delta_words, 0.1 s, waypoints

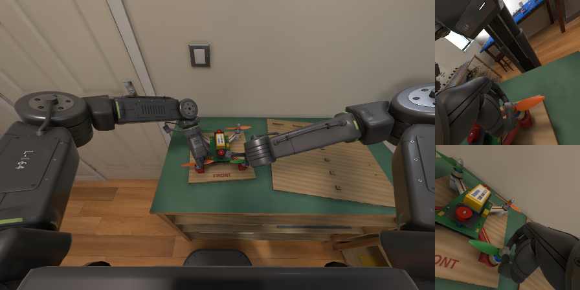R 116 473 323, -1 100 0, 23 0 97, 6, tips 14 26 90, 15 51 92, 6 38 53, -8 35 48, -18 35 43. L -75 474 310, 1 100 -1, -46 1 89, 6, tips 15 -26 90, 15 -51 92, 6 -38 53, -8 -34 48, -18 -35 43. Base. Head 0 50. Camera 565, 0 77 64, 100 0 0

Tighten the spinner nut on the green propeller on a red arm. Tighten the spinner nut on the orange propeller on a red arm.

R left 1 down 1 away 1 ccw 8 open 1t502500499i500502500m500500500r500500501l500499500 L right 0 ccw 9 open 1t500501500i500499500m500500500r500501501l500500500 B500500500 E498500
